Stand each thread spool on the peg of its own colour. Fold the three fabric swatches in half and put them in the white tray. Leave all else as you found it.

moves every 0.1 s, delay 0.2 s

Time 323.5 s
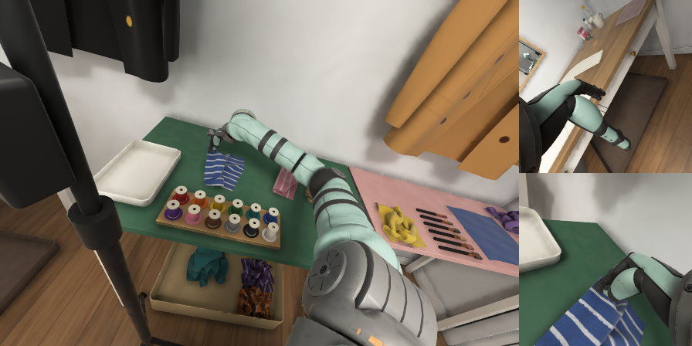C539 R485608405473596493470498595000t509539601i517533602m503551603e564571340 L364581260500600500589500454081t513510603i518411604m503411605e395548175 E445530

R504492508498508506500
R505493508498508506500
R506493508498508506500
R507493508498508506500
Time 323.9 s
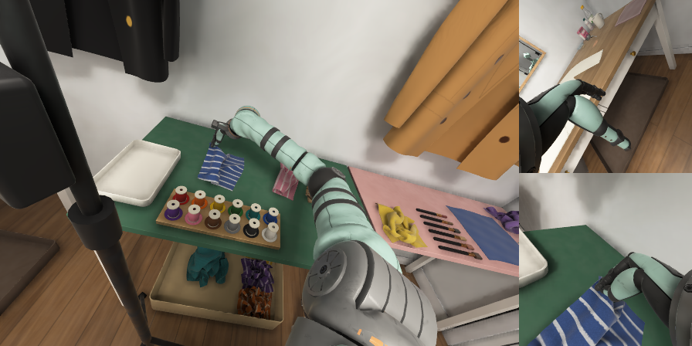C539 R486605409463593493482500598000t509539601i517533602m503551603e564571340 L364581260500600500589500454081t513510603i518411604m503411605e395548175 E445530

R507492507498507506500
R507492506498507506500
R508494505497507505500
R508494504498506505500
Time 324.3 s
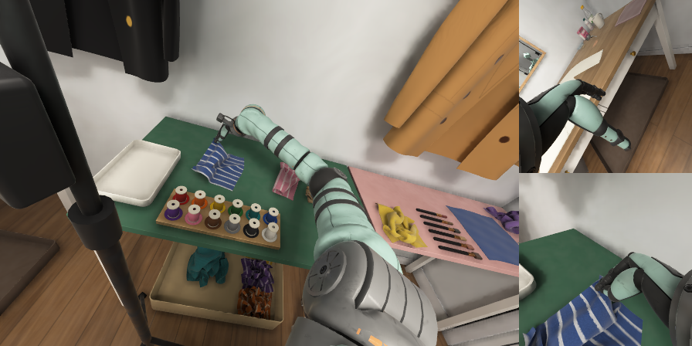C539 R489603413454589494493503600000t509539601i517533602m503551603e565571340 L364581260500600500589500454081t513510603i518411604m503411605e395548175 E445530

R507495503498506505500
R506495502498505504500
R506495502499504503500
R506496501499504503500
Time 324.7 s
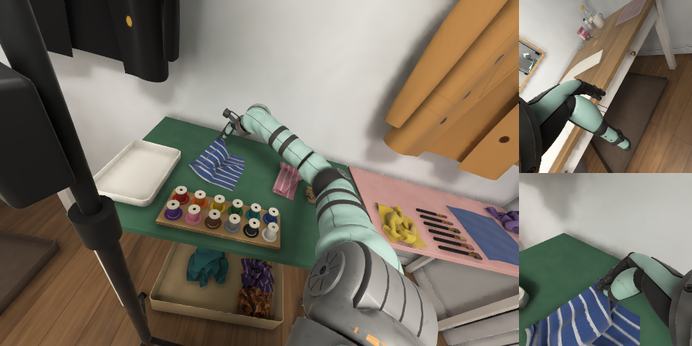C539 R492601415447585496502506600000t509539601i517533602m503551603e566570339 L364581260500600500589500454081t513510603i518411604m503411605e395548175 E445530

R504496500499503502500
R503496500500502502500
R503497500500502501500
hold
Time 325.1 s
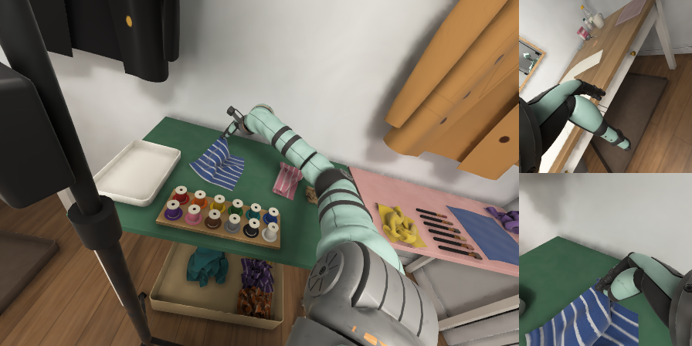C539 R494600416443582497507508599000t509539601i517533602m503551603e568570339 L364581260500600500589500454081t513510603i518411604m503411605e395548175 E445530

R501498499
R501497499500500501500
hold
hold
